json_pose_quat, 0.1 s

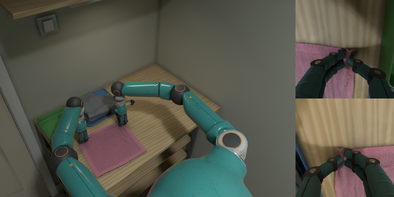R 630 -109 820, -3 -1 -100, -100 8 3, 0, tips 0 -12 146, 12 5 147, -12 5 148. L 649 109 820, -3 1 -100, 100 -8 -3, 1, tips 0 13 146, 12 -5 148, -12 -6 147. Base. Camera -142 356 1820, 57 -47 -67, -61 -79 4
{"right": {"position": [0.630, -0.109, 0.820], "rotation": [0.013, 0.679, -0.734, -0.008], "gripper": 0.000, "thumb": [0.000, -0.012, 0.146], "index": [0.012, 0.005, 0.147], "middle": [-0.012, 0.005, 0.148]}, "left": {"position": [0.649, 0.109, 0.820], "rotation": [0.013, -0.734, -0.679, 0.010], "gripper": 0.001, "thumb": [0.000, 0.013, 0.146], "index": [0.012, -0.005, 0.148], "middle": [-0.012, -0.006, 0.147]}, "base": [0.000, 0.000, 0.000]}

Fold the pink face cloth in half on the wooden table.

{"right": {"position": [0.630, -0.110, 0.817], "rotation": [0.016, 0.679, -0.734, -0.009], "thumb": [0.000, 0.004, 0.140], "index": [0.012, -0.005, 0.142], "middle": [-0.012, -0.007, 0.142]}, "left": {"position": [0.650, 0.110, 0.817], "rotation": [0.015, -0.733, -0.680, 0.011], "gripper": 0.000, "thumb": [0.000, -0.001, 0.141], "index": [0.012, 0.004, 0.143], "middle": [-0.012, 0.005, 0.143]}}
